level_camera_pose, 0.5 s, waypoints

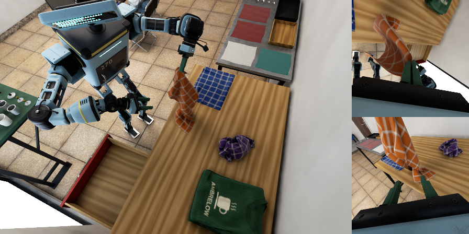R -197 828 581, 83 47 30, 34 -1 -94, 52. L -4 672 682, -32 78 -54, -30 -62 -72, 2. Base. Camera 1852, -5 86 51, 100 5 0
R451707395583547530534499406052 L499668420468578446470438428002 B500500500

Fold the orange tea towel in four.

R451705396585545527530499405049 L500667420476578442480438424000
